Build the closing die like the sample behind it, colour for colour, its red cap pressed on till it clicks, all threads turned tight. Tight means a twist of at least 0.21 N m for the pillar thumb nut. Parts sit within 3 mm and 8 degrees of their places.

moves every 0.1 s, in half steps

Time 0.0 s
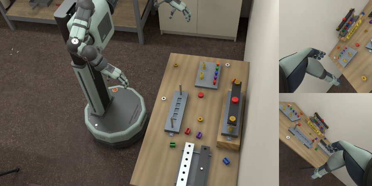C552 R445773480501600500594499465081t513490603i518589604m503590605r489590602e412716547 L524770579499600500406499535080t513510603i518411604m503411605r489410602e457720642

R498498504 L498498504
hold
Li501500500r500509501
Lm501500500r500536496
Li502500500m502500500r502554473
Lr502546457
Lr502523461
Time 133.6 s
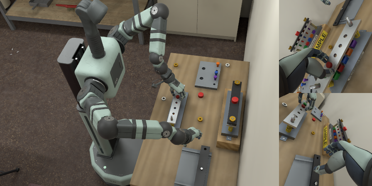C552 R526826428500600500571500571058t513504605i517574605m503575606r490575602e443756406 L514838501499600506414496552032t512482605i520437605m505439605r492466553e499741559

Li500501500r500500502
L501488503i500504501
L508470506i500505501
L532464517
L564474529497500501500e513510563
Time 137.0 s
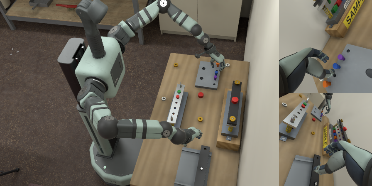C552 R526826428500600500571500571058t513504605i517574605m503575606r490575602e443756406 L575846554500600500414500551032t512483605i520438605m505438605r492466556e503762601

L494524499
L494534499499500502500
L496534500
L496522498
L497510501
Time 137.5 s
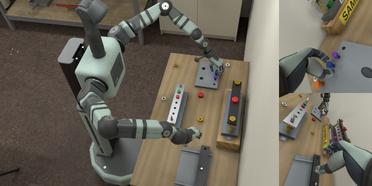C552 R526826428500600500571500571058t513504605i517574605m503575606r490575602e443756406 L574853553499600500414499551032t512483605i520438605m505438605r492466556e504765600

hold
L497498501
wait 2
Lt500497500i500504500m500504500
Lt500495500i500505500m500505500
Li500505500m500505500
Lt500495500i500506500m500505500
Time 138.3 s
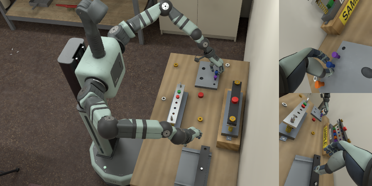C552 R526826428500600500571500571058t513504605i517574605m503575606r490575602e442756406 L574853553499600500414499551024t513479605i520443605m505443605r492466556e504766600

Lt500496500i500506500m500505500
Lt500496500
Lt500499500i500501500m500501500
Lt500494499i500503499m500503499r500500499
Lt501489497i499505498m500505498r500500497
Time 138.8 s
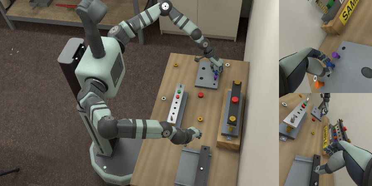C552 R526826428500600500571500571058t513504605i517574605m503575606r490575602e442756406 L574853553499600500414499551015t513475605i520448605m505447605r492466555e504766600

Lt501488496i499506498m500506497
L497486501t501490497i499506499m500506498
L497464501r500500498
L487442491r500500498
L469430473t500492498r500500498
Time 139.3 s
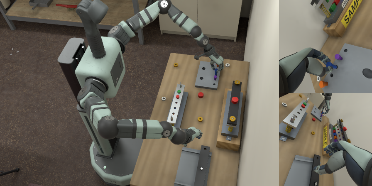C552 R526826428500600500571500571058t513504605i517574605m503575606r490575602e442756406 L573846552499600500414499552012t513474604i520449606m506448605r492466552e503761601

L451432455t500494498i500504498m499504498r500500498e483462502
L436446440t500495499i500503499m499503499r500500498
L428460434t500496499i500502499m500502499r500499498
L426466430r500499499
L427468428r500499500
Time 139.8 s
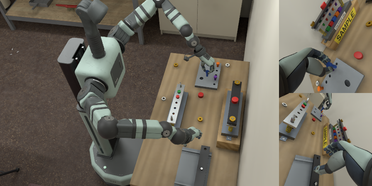C552 R526826428500600500571500571058t513504605i517574605m503575606r490575602e442756406 L556833536499600500414500552013t512475604i520449605m505448605r492466549e498750599

L427470428
L424474429
L424474429t501495499r500500501
L424474429e498470443
L422476428
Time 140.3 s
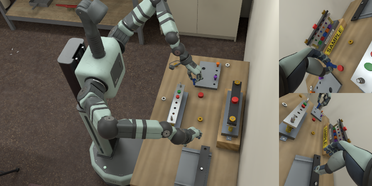C552 R526826428500600500571500571058t513504605i517574605m503575606r490575602e443756406 L536825516500600500414500551013t513475604i520449605m506448605r492465550e497740585

L422480428
L422480428498500499500
L423488431
L428502434
L443518450
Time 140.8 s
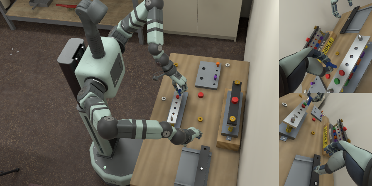C552 R526826428500600500571500571058t513504605i517574605m503575606r490575602e443756406 L516822497501600500414500551013t513474604i520449605m506448605r492465550e492733563

L470532475
L491530495
hold
L498502504
hold
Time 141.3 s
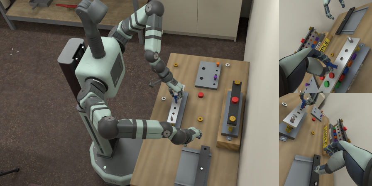C552 R526826428500600500571500571058t513504605i517574605m503575606r490575602e443756406 L512828493500600500414500551013t513474604i520449605m506448605r492465550e493734557

hold
L499498502
hold
hold
hold
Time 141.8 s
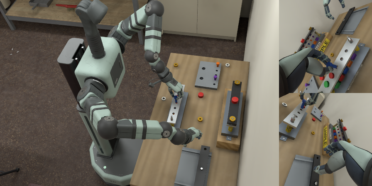C552 R526826428500600500571500571058t513504605i517574605m503575606r490575602e443756406 L512827493500600500414500551013t513474604i520449605m506448605r492465550e493734557

hold
hold
L498498504
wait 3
L502502501503500504500
L503504499505500507500
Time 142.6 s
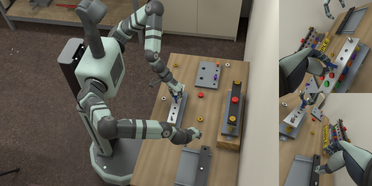C552 R526826428500600500571500571058t513504605i517574605m503575606r490575602e443756406 L512828493499600501414499551013t513474604i520449605m506448605r492465550e493735557

L500506500504500505500
L499508502
L498510504
L498510504
L498508504
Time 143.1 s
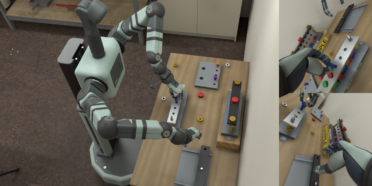C552 R526826428500600500571500571058t513504605i517574605m503575606r490575602e443756406 L512830493497600503414496551013t513474604i520449605m506448605r492465550e494736555

L497506501
hold
L499500502
hold
hold
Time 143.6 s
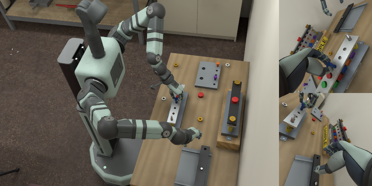C552 R526826428500600500571500571058t513504605i517574605m503575606r490575602e443756406 L513831493497600503414496551013t513474604i520449605m506448605r492465550e494737555

L498508504
L498516504
L496522503
L499526502e515524492
L499520502
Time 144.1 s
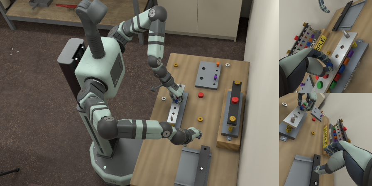C552 R526826428500600500571500571058t513504605i517574605m503575606r490575602e443756406 L512837493497600503414496551013t513474604i520449605m506448605r492465550e496740553

L498512504
hold
hold
hold
L499500502
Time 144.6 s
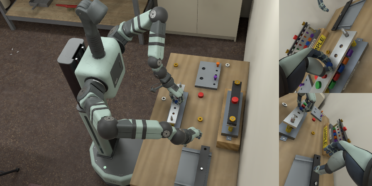C552 R526826428500600500571500571058t513504605i517574605m503575606r490575602e443756406 L512838493497600503414496551013t513474604i520449605m506448605r492465550e497741553

Lt500497499
Lt500499500i500501500m500501500
Lt500501500i500499500m500499500
hold
Lt500501500i500499500m500499500
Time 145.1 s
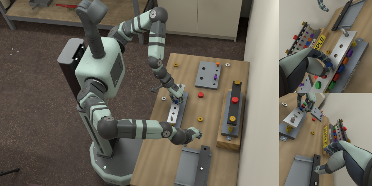C552 R526826428500600500571500571058t513504605i517574605m503575606r490575602e443756406 L512838493497600503414496551016t513476605i520448605m506447605r492465550e497741552

Lt500501500i500498500m500498500
Lt500503500i500497500m500497500
Lt500506500i500492500m500493500r500500502
Lt500506500i500492500m500493500r500501503
Lr500501504
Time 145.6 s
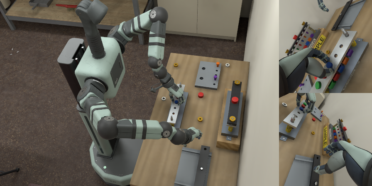C552 R526826428500600500571500571058t513504605i517574605m503575606r490575602e443756406 L512838493497600503414496551029t513481605i520440605m506440605r492466552e497741552

Lr500501503
Lr500500502
L498494504
L500476504r500500501
L507458513
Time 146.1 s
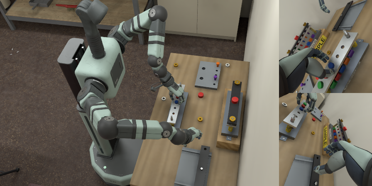C552 R526826428500600500571500571058t513504605i517574605m503575606r490575602e443756406 L513836493497600503414496551031t513483605i520439605m506439605r492466555e496740553

L528456537
L549466562
L562480577498500499500
L566492581
L566500581e511524587
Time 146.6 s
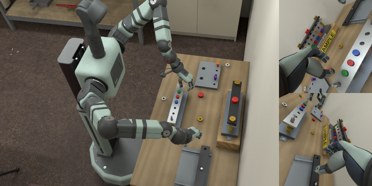C552 R526826428500600500571500571058t513504605i517574605m503575606r490575602e443756406 L528829511497600502414497551031t513483605i520439605m506439605r492466555e497738575

L565504579501500498500e510530582
L563508578
L565510579499498497500
L564512581
L564514581
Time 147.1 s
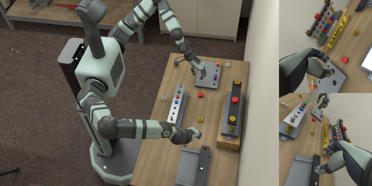C552 R526826428500600500571500571058t513504605i517574605m503575606r490575602e443756406 L546831532498600501414498551031t513483605i520439605m506438605r492466555e497746595

L563516578
L563518578
L563518578499500497500e500536534
L562520577e503538529
L562522577
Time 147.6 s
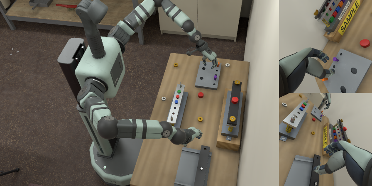C552 R526826428500600500571500571058t513504605i517574605m503575606r490575602e443756406 L564837553499600500414499551031t513483605i520439605m506438605r492466555e496755606

L562522577
L560524572
L554526566499500497500
L540524550
L524518533
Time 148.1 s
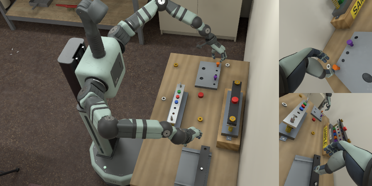C552 R526826428500600500571500571058t513504605i517574605m503575606r490575602e443756406 L579844570500600500414500551031t513483605i520439605m506438605r492466555e499762607

L509510514
L501502503
hold
hold
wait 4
L496496498
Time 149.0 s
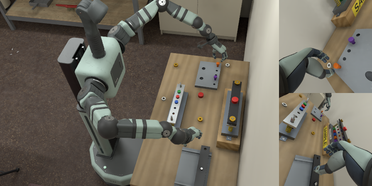C552 R526826428500600500571500571058t513504605i517574605m503575606r490575602e442756406 L580845571500600500414500551031t513483605i520439605m506438605r492466555e500764607

hold
hold
hold
L493518496
L489534494
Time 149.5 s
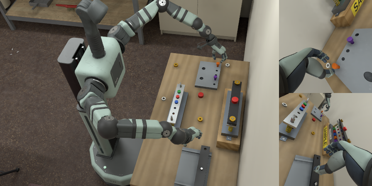C552 R526826428500600500571500571058t513504605i517574605m503575606r490575602e443756406 L579848570500600500414500551031t513483605i520439605m506438605r492466555e500764607

L493536496
L496530500
L497516501
hold
hold
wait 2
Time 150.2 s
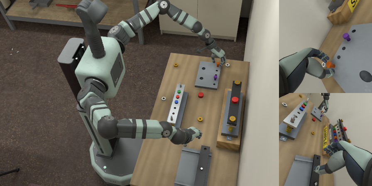C552 R526826428500600500571500571058t513504605i517574605m503575606r490575602e442756406 L579853570500600500414500551031t513483605i520439605m506438605r492466555e502768606

Lt500496500i500504500m500504500
Lt500495500i500505500m500505500
Lt500495500i500505500m500505500
Lt500495500i500505500m500505500
Lt500496500i500505500m500505500
Lt500496500
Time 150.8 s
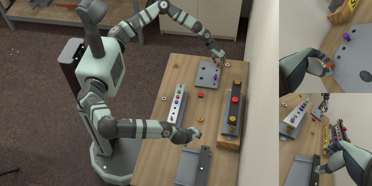C552 R526826428500600500571500571058t513504605i517574605m503575606r490575602e442756406 L579853570500600500414500551018t513476605i520446605m506446605r492466555e502768606

Lt500497499i499502499m499502499
Lt500492498i499504499m499504498r500500498
Lt501488496i499506498m499506497
Lm500506498r500500497
L496488498
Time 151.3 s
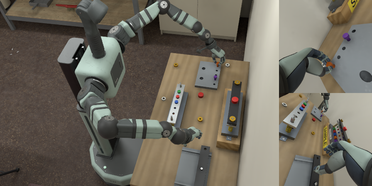C552 R526826428500600500571500571058t513504605i517574605m503575606r490575602e442756406 L579853570500600500414500551012t513473604i520449605m505448605r492466553e502768606

L496466498r500500498
L483450485m500506498r500500498
L465444459r500500498e486468506
L450446440
L441452431r500500498
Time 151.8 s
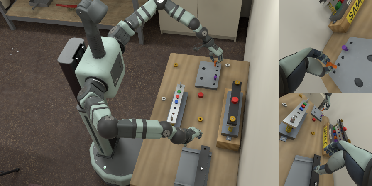C552 R526826428500600500571500571058t513504605i517574605m503575606r490575602e442756406 L572841562500600500414500551012t513473604i520449605m505448605r492466550e498760608

L438460425
L438466423t500491498r500499498
L438468423
L436468424
L436470424
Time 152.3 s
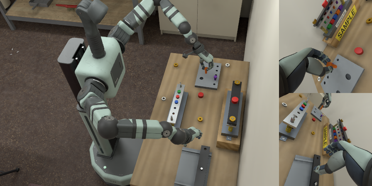C552 R526826428500600500571500571058t513504605i517574605m503575606r490575602e443756406 L555832541501600500414500551012t513473604i520449605m505448605r492465548e496750603

L434472423t500492497i499503499m500504498r500499499e506474458
L435474421t500493498m500503499e507474452
L437478422t500494498
L437478422
L435480421t500493498m500504498
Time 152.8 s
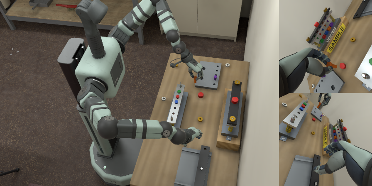C552 R526826428500600500571500571058t513504605i517574605m503575606r490575602e443756406 L538825520501600501414500551013t513474604i520449605m505448605r492464547e496741588

L432482422t500492498r500499500
L432484422t500491498i499504499m500505498
L434488423497500501500
L434492423
L436500424
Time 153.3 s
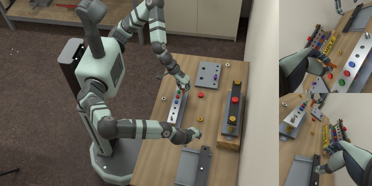C552 R526826428500600500571500571058t513504605i517574605m503575606r490575602e443756406 L522822500501600500414500551012t512473604i519449605m506448605r492464547e493733565

L437510427500502500500t500492498i500504499e487502412
L449520442t500493498i500503499m500504499e493512427
L470526466t500494498m500503499e498516447
L487522486t500495498r500501500e501516471
L496510500t500496499i499502500r500501501e504510488
